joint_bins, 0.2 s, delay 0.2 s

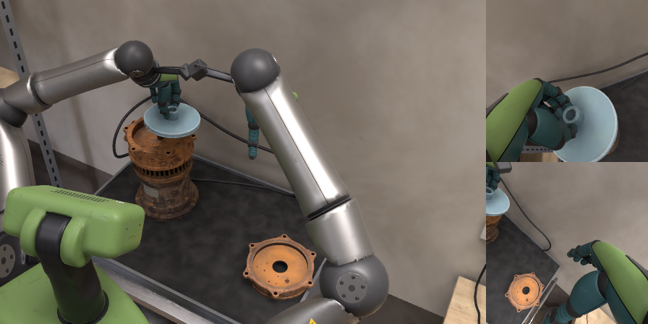R joints 129 19 -71 80 98 -98 42, 462 0 495, 0 0 -100, 90 44 0, 96, tips 15 -12 123, 21 106 124, 4 106 125, -13 107 122, -28 104 102. L joints 135 59 -99 104 85 -102 69, 495 330 357, -1 -2 -100, -86 -50 1, 19, tips 15 -33 123, 22 -70 126, 4 -65 124, -12 -62 122, -27 -64 109. Camera -129 -533 1124, 53 53 -66, 71 -71 1

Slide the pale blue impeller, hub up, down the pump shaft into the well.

128 128 128 128 128 128 128 255 128 128 128 128 128 128 128 128 128 128 128 128 128 128 128 127 134 126 121 124 132 115 12 128 128 128 128 128 128 128 128 128 128 128 128 128 128 128
